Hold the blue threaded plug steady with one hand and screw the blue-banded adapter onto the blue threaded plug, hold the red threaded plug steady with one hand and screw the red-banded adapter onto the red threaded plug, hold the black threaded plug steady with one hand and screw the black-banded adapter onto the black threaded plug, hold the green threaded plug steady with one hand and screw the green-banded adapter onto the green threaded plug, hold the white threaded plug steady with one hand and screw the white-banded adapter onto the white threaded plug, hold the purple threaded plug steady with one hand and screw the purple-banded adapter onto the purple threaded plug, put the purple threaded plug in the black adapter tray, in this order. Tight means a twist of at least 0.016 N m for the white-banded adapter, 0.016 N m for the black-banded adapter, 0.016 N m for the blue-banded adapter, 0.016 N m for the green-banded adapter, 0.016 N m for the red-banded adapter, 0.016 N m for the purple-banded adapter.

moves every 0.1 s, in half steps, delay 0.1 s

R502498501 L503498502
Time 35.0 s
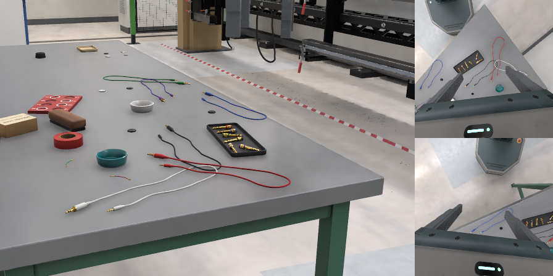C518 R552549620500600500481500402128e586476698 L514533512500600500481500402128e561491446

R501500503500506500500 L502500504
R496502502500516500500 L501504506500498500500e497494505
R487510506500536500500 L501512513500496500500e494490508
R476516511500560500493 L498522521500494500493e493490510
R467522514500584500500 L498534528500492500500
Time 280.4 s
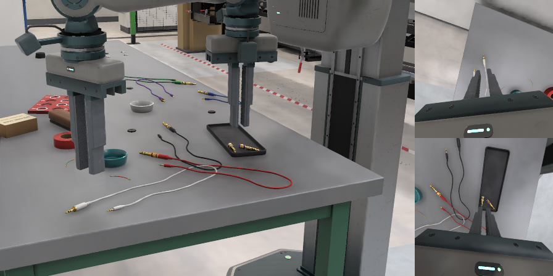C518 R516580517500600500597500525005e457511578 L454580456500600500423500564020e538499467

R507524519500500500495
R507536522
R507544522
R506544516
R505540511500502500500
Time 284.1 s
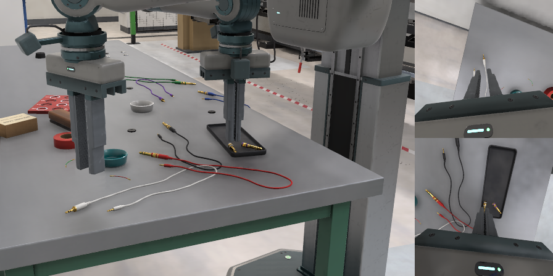C518 R512588520500600500597500524000e454515582 L454579456500600500423500564020e538499467

R490520522
R494520513
R497516508
R502508504
R508502506
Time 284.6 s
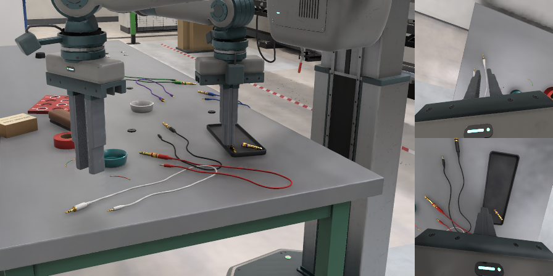C518 R510592523500600500597500524000e453518584 L454579456500600500423500564020e538499467

R516500505
R523500508
R526500508
R528502509
R523502508
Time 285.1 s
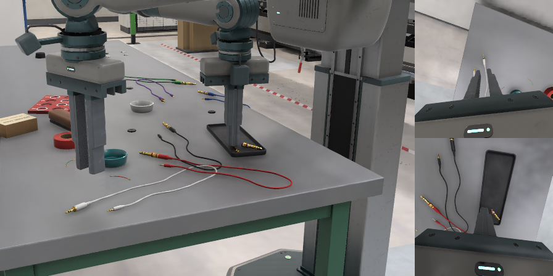C518 R514592523500600500597500524000e454518583 L454579456500600500423500564020e538499467

R517500507
R511498505
R505494503
R502486504
R500478500500500500514
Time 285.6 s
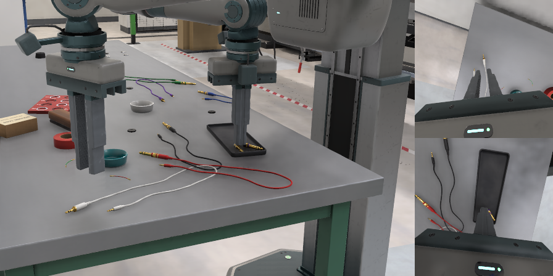C518 R517592524500600500597500524000e455518582 L454580456500600500423500564020e538500467

R500478493500500500513
R499484483
R498490474
R499492473
R499494480
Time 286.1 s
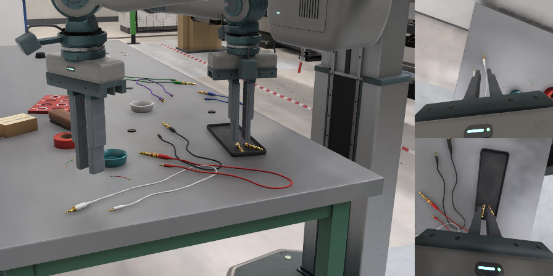C518 R516588521500600500597500524013e457516580 L454579456500600500423500564020e538499467

R500496493498500499503
hold
hold
R501498503
hold
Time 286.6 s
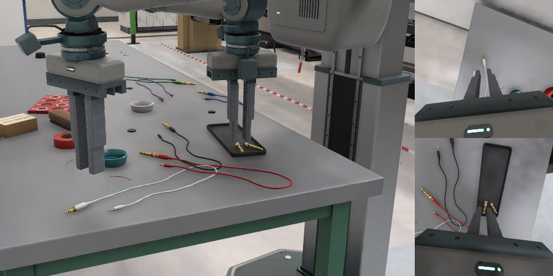C518 R516588519500600500597500524016e457516580 L454579456500600500423500564020e538499467

hold
hold
L499502502
L497508501
L492520497
L489532495
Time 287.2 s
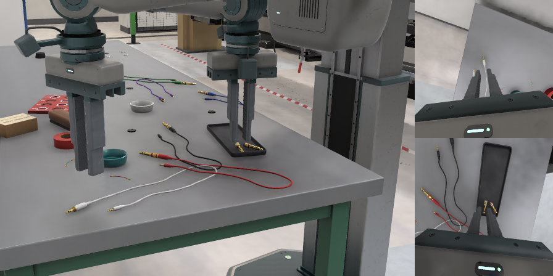C518 R516588519500600500597500524016e457516579 L453581456500600500423500564020e537500467

R503502499500502500500 L487544494
R504508498 L487552494
R506520494500504500500 L491552496499502502500
R505528496 L495548497
R504526498499504502500 L497534501
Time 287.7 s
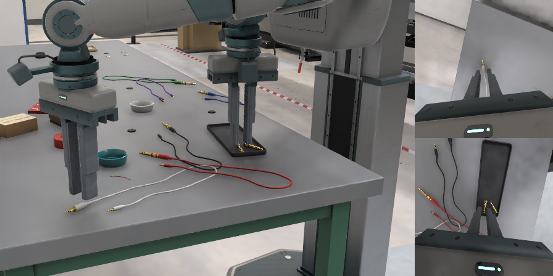C518 R517590518500600500597499523016e458516579 L451590454500600500424500565020e533506470

R504520501 L501524503
hold
R502504504500502500500
R501500503
hold
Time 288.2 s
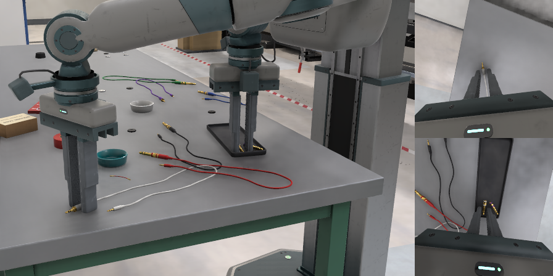C518 R517594518500600500598500521016e459519578 L451595454500600500424500565020e533509471

hold
hold
hold
R501498503500500500484 L502498504500500500480
hold
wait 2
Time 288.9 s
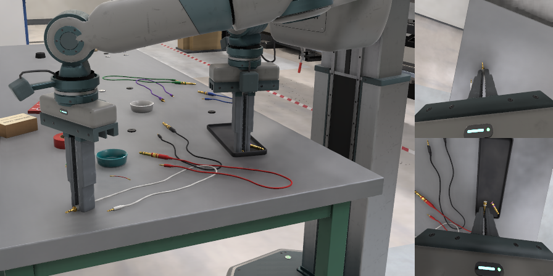C518 R517594518500600500598500520005e459519578 L451595454500600500424500565008e533509471

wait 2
R501488503 L501494503
R499478502 L501488503
R491456499499502502500 L501480503
R480440494498506503500 L502470504500504500500
R459430485494518508500 L504462508504514501500
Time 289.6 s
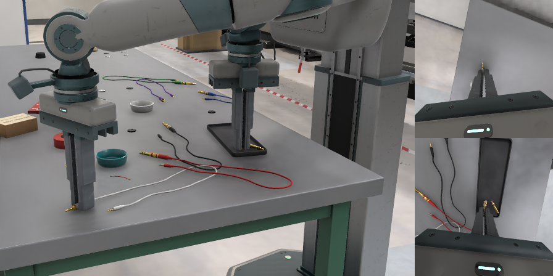C518 R516590517500600500598500520005e458515578 L451593454500600500424500565008e533508471

R439428479493534514500 L507458512511526502500
R421436471485558523500e488452507 L511458517518540505500
R411442468478576529500e492454504 L514460519524550507500
R408450465469588532500 L516462523528560512500
R406452464462592532500 L518464527529564514500
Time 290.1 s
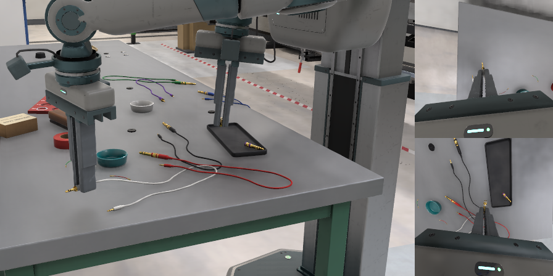C518 R502576512485599493598514485005e456505579 L452585456498599511442490581008e536507468

R403456465455592532500e497480501 L521466530529564517500
R403460465449592531500 L522470532530564520500
R403460465444588527500 L521472533528564523500
R403462465437586526500 L522474532528564526500
R402460464432582522500 L524474533528562530500
